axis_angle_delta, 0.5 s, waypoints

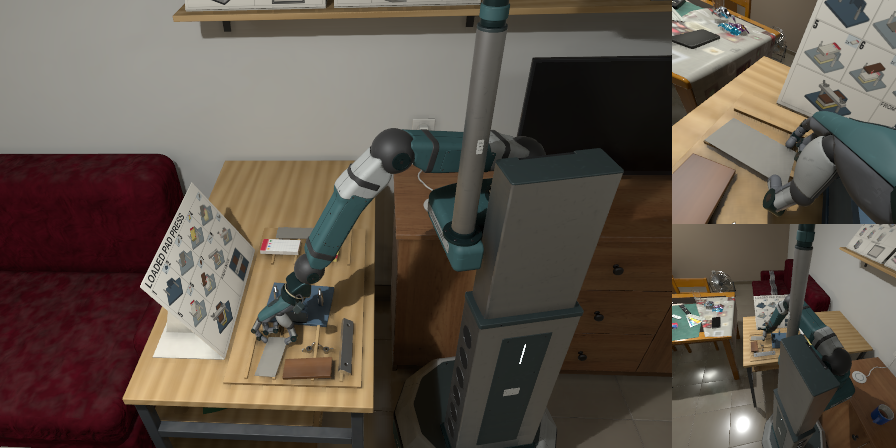R -66 639 17, -35 -3 -94, 33 93 -15, 30, tips 15 16 111, 16 78 111, 6 44 67. Base. Camera -943 558 1099, 78 -8 -63, -13 -99 -4

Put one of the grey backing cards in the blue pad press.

position: 0.0 0.0 3.1; rotation: 0.96 0.16 -0.21 0.1; gripper: 1.5; thumb: 0.0 0.5 -0.1; index: 0.1 -0.6 -0.1; middle: 0.0 0.1 -0.4
